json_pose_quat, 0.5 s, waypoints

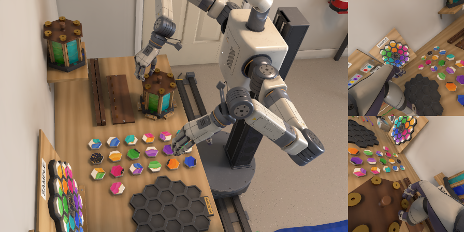R 493 4 163, 0 -1 -100, 82 57 -1, 34, tips 15 22 124, 24 71 125, 7 72 125, -10 40 66, -21 39 60. L 429 498 308, 0 0 -100, -100 0 0, 96, tips 15 12 123, 21 -106 124, 4 -106 125, -13 -107 122, -28 -104 102. Base. Camera 723 1140 1197, -22 -64 -74, -97 21 11
{"right": {"position": [0.493, 0.004, 0.163], "rotation": [0.002, 0.466, 0.885, -0.004], "gripper": 0.034, "thumb": [0.015, 0.022, 0.124], "index": [0.024, 0.071, 0.125], "middle": [0.007, 0.072, 0.125], "ring": [-0.010, 0.040, 0.066], "little": [-0.021, 0.039, 0.060]}, "left": {"position": [0.429, 0.498, 0.308], "rotation": [0.000, 0.707, -0.707, 0.000], "gripper": 0.096, "thumb": [0.015, 0.012, 0.123], "index": [0.021, -0.106, 0.124], "middle": [0.004, -0.106, 0.125], "ring": [-0.013, -0.107, 0.122], "little": [-0.028, -0.104, 0.102]}, "base": [0.000, 0.000, 0.000]}

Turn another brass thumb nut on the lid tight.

{"right": {"position": [0.494, 0.004, 0.163], "rotation": [0.002, 0.064, 0.998, -0.001], "gripper": 0.035, "ring": [-0.010, 0.040, 0.065]}, "left": {"position": [0.428, 0.499, 0.308]}}
